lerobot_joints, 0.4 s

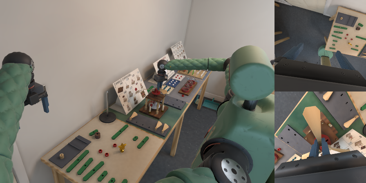R joints 96 83 -107 98 -89 78 44, 661 -685 252, 0 4 -100, 50 87 4, 11. L joints 110 59 -92 103 104 -103 45, 741 362 575, 0 0 -100, 0 -100 0, 110. Torso joints 770. Base. Camera 129 680 1051, 41 -76 -50, -86 -51 6
{"right_j1.pos": 96.0, "right_j2.pos": 83.5, "right_j3.pos": -106.7, "right_j4.pos": 97.7, "right_j5.pos": -88.7, "right_j6.pos": 78.3, "right_j7.pos": 43.5, "right_grip.pos": 10, "left_j1.pos": 110.4, "left_j2.pos": 58.6, "left_j3.pos": -91.7, "left_j4.pos": 102.6, "left_j5.pos": 103.7, "left_j6.pos": -102.7, "left_j7.pos": 45.4, "left_grip.pos": 100, "t1.pos": 770.4, "forward.pos": 0.0, "left.pos": 0.0, "turn_left.pos": 0.0}

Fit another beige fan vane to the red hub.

{"right_j1.pos": 94.8, "right_j2.pos": 81.4, "right_j3.pos": -107.0, "right_j4.pos": 95.0, "right_j5.pos": -88.2, "right_j6.pos": 78.7, "right_j7.pos": 44.1, "right_grip.pos": 0, "left_j1.pos": 110.4, "left_j2.pos": 58.6, "left_j3.pos": -91.7, "left_j4.pos": 102.7, "left_j5.pos": 103.7, "left_j6.pos": -102.7, "left_j7.pos": 45.5, "left_grip.pos": 100, "t1.pos": 770.4, "forward.pos": 0.0, "left.pos": 0.0, "turn_left.pos": 0.0}
